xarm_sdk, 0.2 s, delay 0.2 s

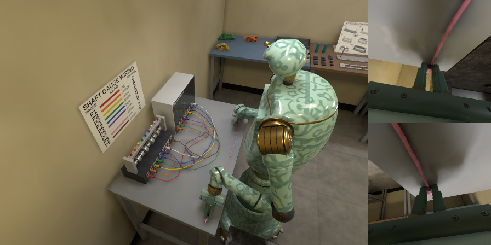R 225 -356 20, 3 -64 -76, 100 5 0, 13. L 221 412 24, 1 65 -76, -100 3 2, 13. Base. Camera 121 799 1014, 32 -65 -68, -92 -40 -5
right.set_servo_cartesian([225.1, -355.6, 19.6, 179.9, 40.2, 92.6])
right.set_gripper_position(98)
left.set_servo_cartesian([221.0, 412.5, 23.8, 178.7, 40.6, -92.4])
left.set_gripper_position(99)
base.move(0.0, 0.0, 0.0)

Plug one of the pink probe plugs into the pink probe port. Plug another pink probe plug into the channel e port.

right.set_servo_cartesian([283.7, -351.3, 50.9, 179.4, 40.4, 107.4])
right.set_gripper_position(0)
left.set_servo_cartesian([298.5, 395.0, 61.6, 178.7, 40.1, -107.3])
left.set_gripper_position(0)
base.move(-0.1, 0.0, 0.0)
